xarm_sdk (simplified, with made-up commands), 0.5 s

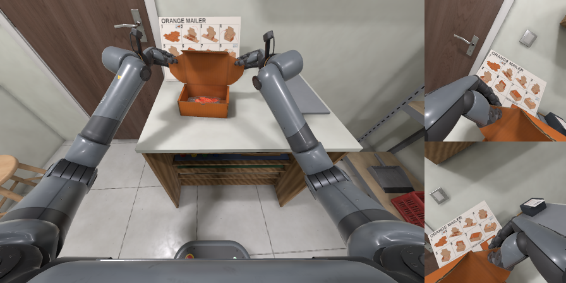R 751 -112 984, 50 78 -38, 85 -53 1, 3, tips 17 34 124, 24 52 125, 6 53 125, -14 58 121. L 769 158 983, 41 -82 -39, -89 -45 0, 0, tips 17 -38 123, 24 -52 123, 6 -54 125, -14 -58 122. Base. Head 0 50. Camera 127 0 1226, 64 0 -77, 0 -100 0
right.set_servo_cartesian([750.5, -111.8, 983.8, 179.0, -67.8, 58.6])
right.set_gripper_position(23)
right.move_thumb(16.7, 33.7, 123.6)
right.move_index(24.0, 52.5, 124.9)
right.move_middle(5.6, 53.0, 125.4)
right.move_ring(-13.5, 57.9, 121.0)
left.set_servo_cartesian([768.5, 158.1, 982.7, -179.9, -67.0, -63.4])
left.set_gripper_position(0)
left.move_thumb(16.8, -37.6, 123.0)
left.move_index(23.9, -51.9, 123.4)
left.move_middle(5.6, -54.3, 124.6)
left.move_ring(-13.6, -58.2, 121.6)
base.move(0.0, 0.0, 0.0)
head.move(-0.1, 50.0)

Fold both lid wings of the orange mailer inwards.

right.set_servo_cartesian([730.6, -98.5, 983.5, 179.4, -68.2, 39.9])
right.set_gripper_position(3)
right.move_thumb(20.6, 64.5, 109.2)
right.move_index(22.8, 36.3, 115.9)
right.move_middle(5.6, 41.1, 118.7)
right.move_ring(-13.5, 51.4, 119.2)
left.set_servo_cartesian([746.9, 145.4, 982.5, -178.2, -67.1, -46.8])
left.move_thumb(21.1, -66.0, 108.9)
left.move_index(23.0, -36.2, 115.7)
left.move_middle(5.6, -43.2, 119.5)
left.move_ring(-13.0, -51.5, 119.1)
head.move(-0.2, 50.0)
